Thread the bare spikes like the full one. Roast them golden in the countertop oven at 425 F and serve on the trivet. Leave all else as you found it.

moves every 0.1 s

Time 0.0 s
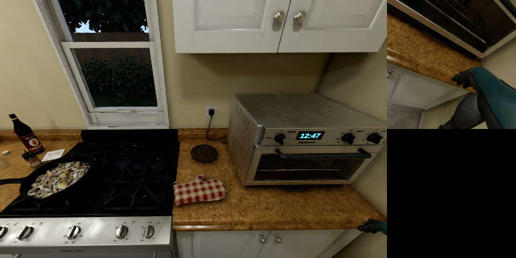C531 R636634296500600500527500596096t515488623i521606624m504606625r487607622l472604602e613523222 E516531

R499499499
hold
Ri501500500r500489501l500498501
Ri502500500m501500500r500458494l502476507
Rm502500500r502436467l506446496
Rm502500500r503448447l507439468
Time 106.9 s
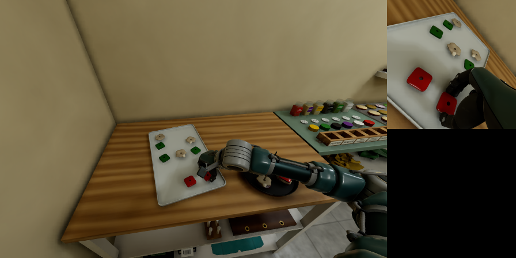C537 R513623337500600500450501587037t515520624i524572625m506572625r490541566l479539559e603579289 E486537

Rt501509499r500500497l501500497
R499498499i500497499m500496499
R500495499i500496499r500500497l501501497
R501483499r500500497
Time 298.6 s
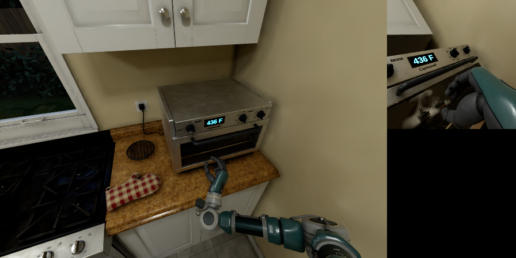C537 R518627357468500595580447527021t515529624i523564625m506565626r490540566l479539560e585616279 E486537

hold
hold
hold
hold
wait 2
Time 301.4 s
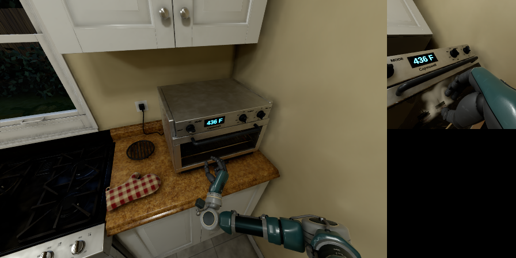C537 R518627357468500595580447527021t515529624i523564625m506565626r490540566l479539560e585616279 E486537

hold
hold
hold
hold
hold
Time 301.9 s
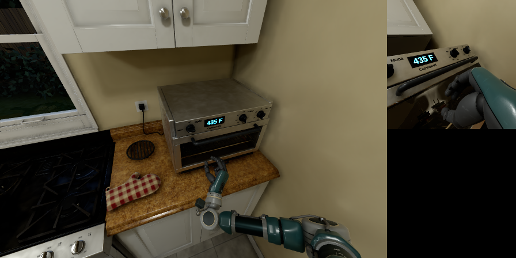C537 R518627357468500595580447527021t515529624i523564625m506565626r490540566l479539560e585616279 E486537

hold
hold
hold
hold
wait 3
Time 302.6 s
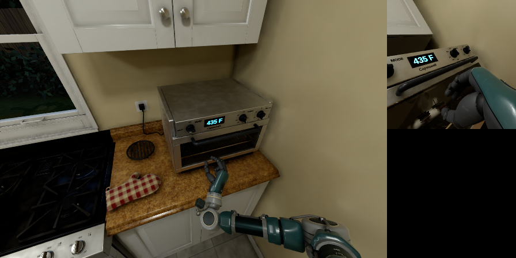C537 R518627357468500595580447527021t515529624i523564625m506565626r490540566l479539560e585616279 E486537

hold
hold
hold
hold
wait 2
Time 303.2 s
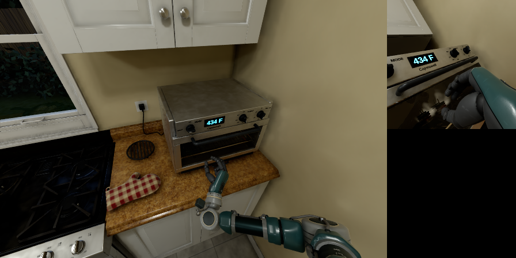C537 R518627357468500595580447527021t515529624i523564625m506565626r490540566l479539560e585616279 E486537

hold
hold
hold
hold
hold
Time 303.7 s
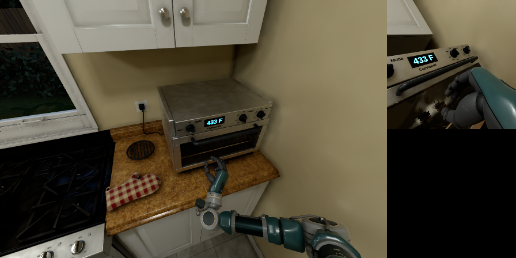C537 R518627357468500595580447527021t515529624i523564625m506565626r490540566l479539560e585616279 E486537

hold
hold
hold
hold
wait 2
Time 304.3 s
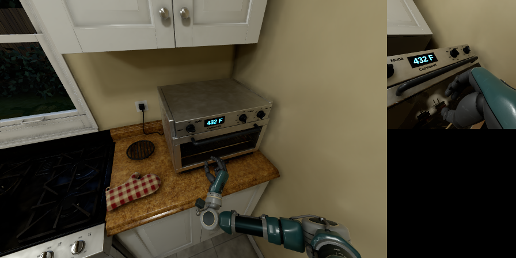C537 R518627357468500595580447527021t515529624i523564625m506565626r490540566l479539560e585616279 E486537

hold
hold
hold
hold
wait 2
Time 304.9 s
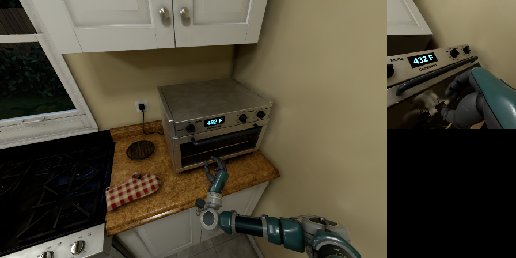C537 R518627357468500595580447527021t515529624i523564625m506565626r490540566l479539560e585616279 E486537

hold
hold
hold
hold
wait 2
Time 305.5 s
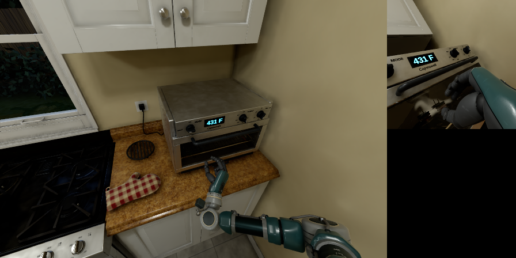C537 R518627357468500595580447527021t515529624i523564625m506565626r490540566l479539560e585616279 E486537

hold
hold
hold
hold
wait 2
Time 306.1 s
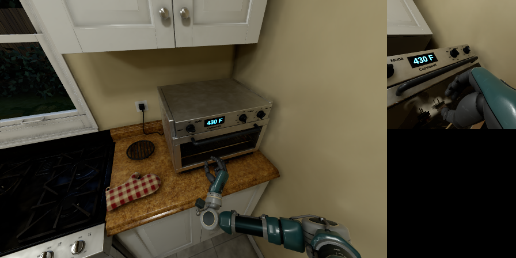C537 R518627357468500595580447527021t515529624i523564625m506565626r490540566l479539560e585616279 E486537

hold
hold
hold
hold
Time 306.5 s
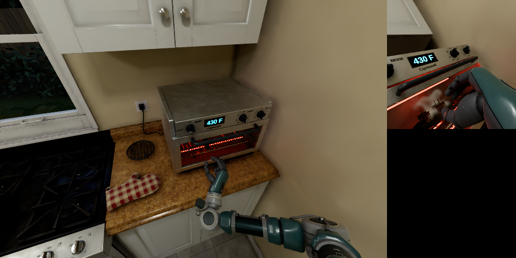C537 R518627357468500595580447527021t515529624i523564625m506565626r490540566l479539560e585616279 E486537

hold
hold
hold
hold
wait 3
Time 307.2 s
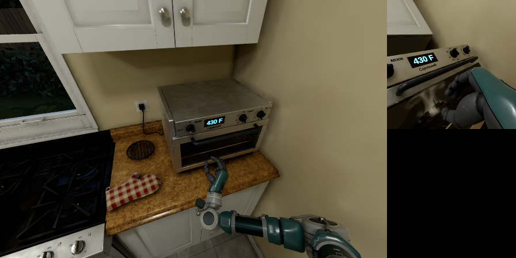C537 R518627357468500595580447527021t515529624i523564625m506565626r490540566l479539560e585616279 E486537

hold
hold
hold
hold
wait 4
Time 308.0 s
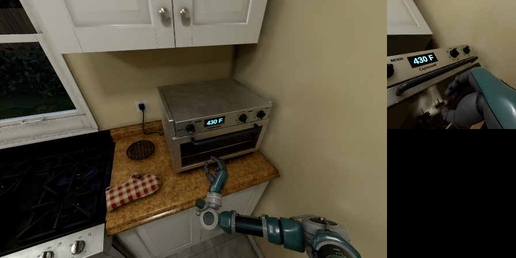C537 R518627357468500595580447527021t515529624i523564625m506565626r490540566l479539560e585616279 E486537

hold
R509492502500500501500
R519485506499500502500
R529477509499500502500
